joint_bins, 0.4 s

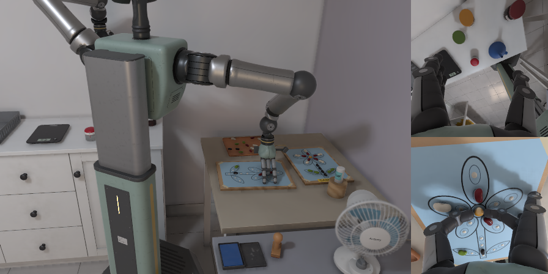R joints 75 77 -115 111 -60 -16 -87, 322 -440 14, -9 -6 -99, -87 -47 11, 17, tips 0 -19 129, 23 90 139, 0 16 131, -23 84 143. L joints 13 134 -5 126 -70 41 -144, 341 443 427, 0 0 -100, 0 -100 0, 126, tips 0 76 145, 23 -74 147, 0 -74 147, -23 -74 147. Torso joints 775. Base. Camera -990 -733 839, 82 37 -44, 42 -91 1

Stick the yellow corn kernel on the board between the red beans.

134 130 133 134 117 129 135 37 128 129 128 128 130 127 128 128 128 128 132 126 128 128 128 128 128 128 128 255 128 128 128 128 128 128 128 128 128 128 128 128 128 128 128 128
